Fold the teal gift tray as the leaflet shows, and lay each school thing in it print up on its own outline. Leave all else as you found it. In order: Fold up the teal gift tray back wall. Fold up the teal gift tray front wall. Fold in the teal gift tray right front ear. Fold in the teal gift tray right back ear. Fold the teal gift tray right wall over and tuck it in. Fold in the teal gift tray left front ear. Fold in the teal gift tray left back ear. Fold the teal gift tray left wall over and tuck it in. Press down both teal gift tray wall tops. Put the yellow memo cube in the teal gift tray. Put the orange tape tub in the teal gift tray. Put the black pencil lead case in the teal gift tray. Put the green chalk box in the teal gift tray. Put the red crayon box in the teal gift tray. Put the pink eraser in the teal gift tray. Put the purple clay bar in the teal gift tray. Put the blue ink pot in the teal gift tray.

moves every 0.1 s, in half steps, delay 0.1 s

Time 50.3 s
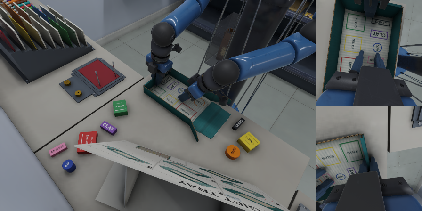C553 R502644395494600505425492566011e548577459 L530642375463586534568501573034e625577385

hold
hold
hold
hold
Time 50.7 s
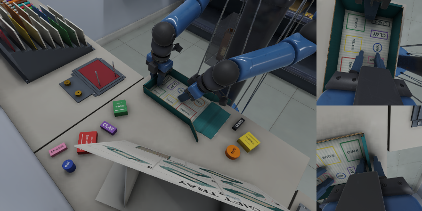C553 R503643395493600506425491566026e548577459 L530642375463586534568501573034e624577385

R498500500
hold
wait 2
R500484498496500497500
R503464496493500493500
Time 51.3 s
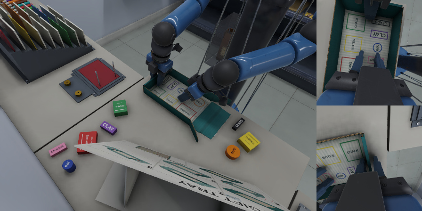C553 R502643395493600506425491566026e548577459 L530642375463586534568501573034e625577385

R502452498493502491500
R503450496493502491500
R512468488495500493500
R521494481
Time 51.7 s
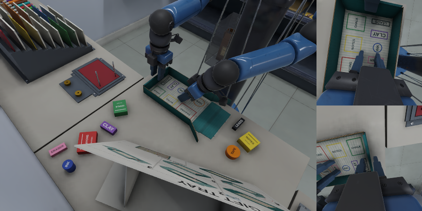C553 R503632394499600500426499567026e548577460 L530642375463586534568501573034e624577385

R516512486
R505522495
R500526500
R498530500
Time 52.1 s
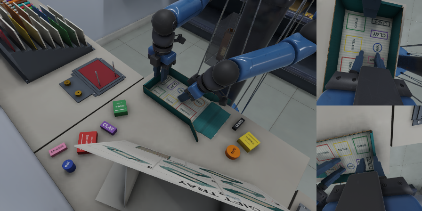C553 R506634391500600500425500566026e548576459 L530642375462586534568501573034e624577385

R498530502
hold
R498528502
hold
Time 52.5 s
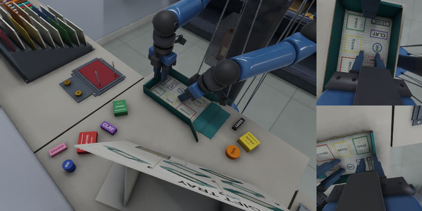C553 R506634391499600501425498566026e548577459 L530642375462586534568501573034e624577385

hold
R498506502 L496492497500496498500
R500486500497500495514 L497480493499492494466
R514484488 L492470483496484487500
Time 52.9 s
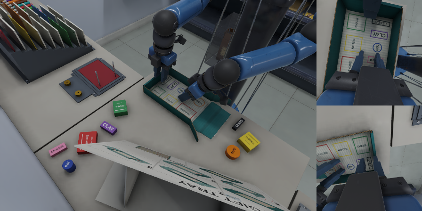C553 R506633391500600501425499566026e548577459 L529640375463587532566500575034e625577385

R530496474 L494464475492474483500
R535516471 L505458479491470480500
R530532476 L522456489493470481500
R518542484 L541464498493470481500
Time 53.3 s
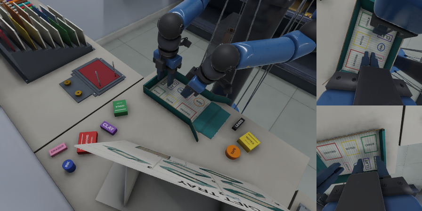C553 R513636386500600500425500567040e546577458 L531631371470593520548497588000e624577385

R507544493 L554476504493472479500
R502534498 L567488512493472479500
R502522500 L578496517493470479500
R500516500 L584500522493470479500
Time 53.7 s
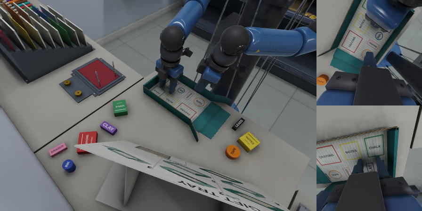C553 R514643385501600500425500566040e546577458 L543628372481598510529496596000e630577387

R500514500 L585504524493472479500
R500512500 L595508526493472479500
L594512524493470481500
L559518512496468487500
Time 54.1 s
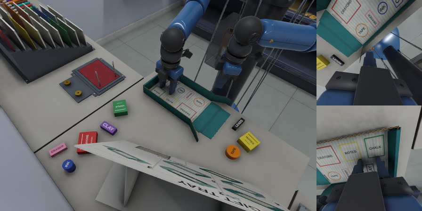C553 R514644385500600500425500566040e546577457 L566629378496600500503500600000e647575389

L518528501501464496500
L501544494502462498500
L500552488502464498500
L505534466500464500500
